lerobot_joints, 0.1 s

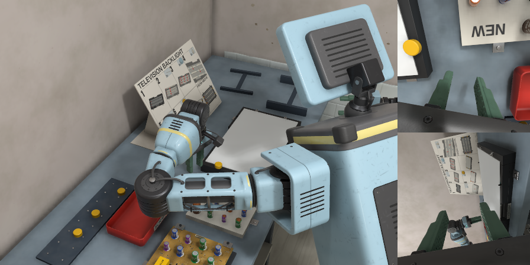R joints 120 95 -103 134 -164 -17 151, 448 -244 158, 56 82 -8, -7 -6 -100, 50. L joints 110 71 -66 121 90 -100 71, 440 348 85, 1 0 -100, -37 93 0, 35. Torso joints 284. Base. Camera -576 804 1025, 74 -34 -59, -42 -91 1
{"right_j1.pos": 119.9, "right_j2.pos": 94.5, "right_j3.pos": -103.4, "right_j4.pos": 133.6, "right_j5.pos": -164.4, "right_j6.pos": -17.3, "right_j7.pos": 150.7, "right_grip.pos": 46, "left_j1.pos": 109.9, "left_j2.pos": 70.8, "left_j3.pos": -66.5, "left_j4.pos": 120.9, "left_j5.pos": 90.4, "left_j6.pos": -100.3, "left_j7.pos": 70.9, "left_grip.pos": 32, "t1.pos": 284.3, "forward.pos": 0.0, "left.pos": 0.0, "turn_left.pos": 0.0}

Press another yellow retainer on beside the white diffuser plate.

{"right_j1.pos": 119.9, "right_j2.pos": 94.5, "right_j3.pos": -103.4, "right_j4.pos": 133.7, "right_j5.pos": -164.4, "right_j6.pos": -17.2, "right_j7.pos": 150.8, "right_grip.pos": 46, "left_j1.pos": 107.8, "left_j2.pos": 78.6, "left_j3.pos": -65.0, "left_j4.pos": 118.4, "left_j5.pos": 90.9, "left_j6.pos": -98.7, "left_j7.pos": 60.9, "left_grip.pos": 32, "t1.pos": 284.2, "forward.pos": 0.1, "left.pos": -0.1, "turn_left.pos": 0.0}
